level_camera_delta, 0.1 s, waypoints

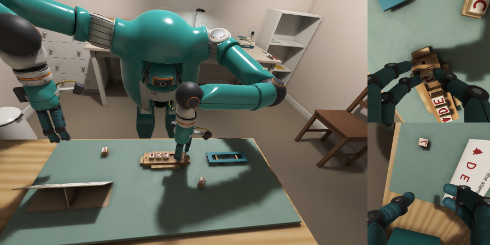R -302 338 339, 0 100 0, 47 0 -88, 42, tips 0 -30 146, 12 30 146, -12 29 147. L 39 451 376, 1 100 0, -30 0 -95, 24, tips 0 17 146, 12 -33 146, -12 -17 148. Base. Camera 504, 7 63 77, 99 -11 0

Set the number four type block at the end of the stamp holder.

R500500500500501500501t500500500i500500500m500500500 L500492499500499501519t500513499i500491500m500487499 B500500500
